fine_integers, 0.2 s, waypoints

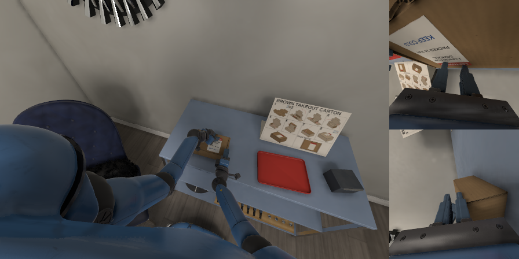R 595 5 893, 99 3 -16, -16 -1 -99, 13. L 680 94 894, 62 -43 -65, 58 81 1, 28. Base. Head 20 52. Camera 95 25 1701, 58 21 -79, 34 -94 0
59518,456,89336,-13424,12954,-11070,1288,68030,9429,89362,7081,21908,-3074,2800,0,0,0,3519,9083

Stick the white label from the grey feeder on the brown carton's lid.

59625,474,88598,-13580,13077,-10977,1531,69248,9475,88348,7085,22098,-3151,2800,-1,-2,-2,3529,9084
